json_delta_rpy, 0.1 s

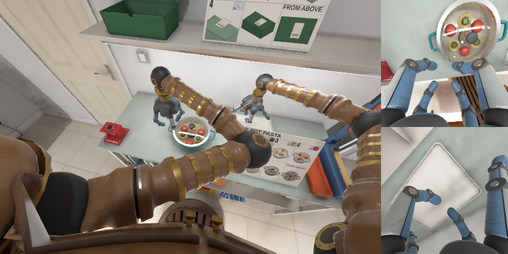R 751 -275 111, 0 0 -100, 100 1 0, 27, tips 0 -24 163, 137 0 165, 0 23 163, -143 0 160. L 555 195 221, 0 0 -100, 52 -86 0, 59, tips 0 39 179, 39 0 179, 0 -39 179, -39 0 179. Base. Camera 110 8 819, 58 9 -81, 15 -99 0

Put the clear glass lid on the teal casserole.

{"done": true}
